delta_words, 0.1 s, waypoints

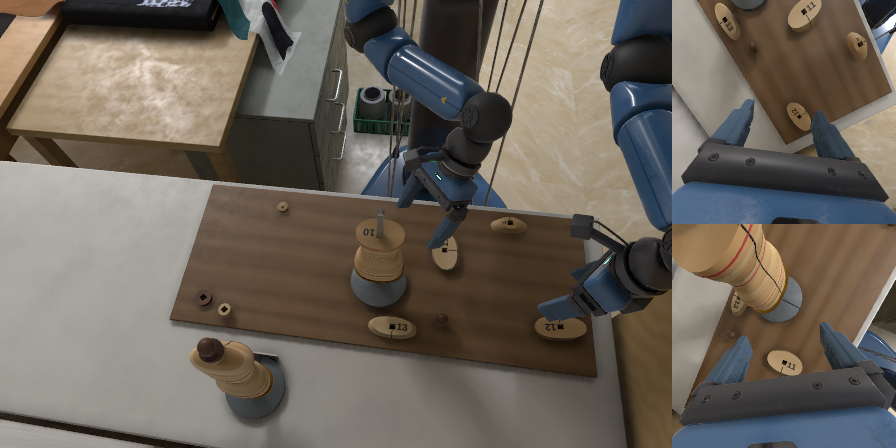R 104 757 413, -39 87 -31, -45 12 89, 94. L 305 701 249, -28 95 13, 75 13 65, 79. Base. Camera 891, -6 88 48, 100 6 0

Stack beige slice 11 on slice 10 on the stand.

R right 44 down 50 near 8 tipaway 3 cw 23 tipleft 12 L down 1 tipaway 0 B500500500
